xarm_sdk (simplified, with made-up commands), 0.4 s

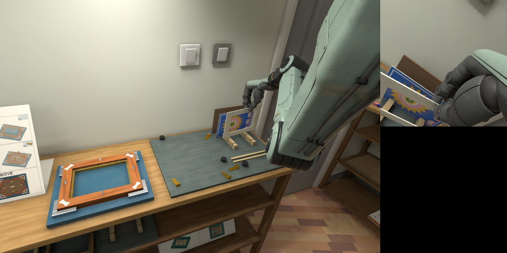R 560 -421 193, 13 -3 -99, 97 -18 13, 0, tips 20 47 148, 31 64 150, 8 66 149, -14 50 68. Base. Camera 6 258 588, 71 -48 -52, -53 -85 5
arm.set_servo_cartesian([560.5, -421.4, 193.1, 172.3, 0.2, 79.4])
arm.set_gripper_position(0)
arm.move_thumb(19.5, 47.4, 148.2)
arm.move_index(31.3, 63.7, 150.2)
arm.move_middle(8.1, 65.6, 149.4)
arm.move_ring(-13.5, 50.3, 67.8)
base.move(0.0, 0.0, 0.0)

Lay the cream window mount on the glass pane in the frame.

arm.set_servo_cartesian([569.7, -352.1, 194.6, 172.8, -0.2, 77.4])
arm.move_thumb(20.7, 54.2, 146.2)
arm.move_index(30.3, 60.0, 148.8)
arm.move_middle(7.5, 63.0, 148.5)
arm.move_ring(-13.5, 50.5, 67.5)
